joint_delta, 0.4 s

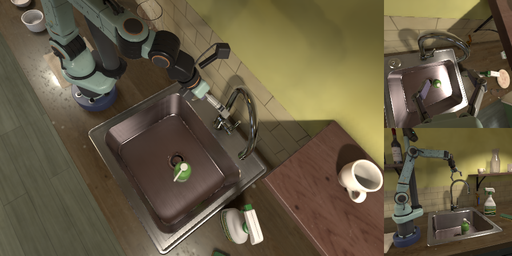R joints -77 15 -9 85 -30 44 126, 75 470 380, -13 57 -81, 52 74 43, 79. Camera 344 462 847, -38 -4 -92, -34 94 10

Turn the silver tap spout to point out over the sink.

R533697548201450607429496
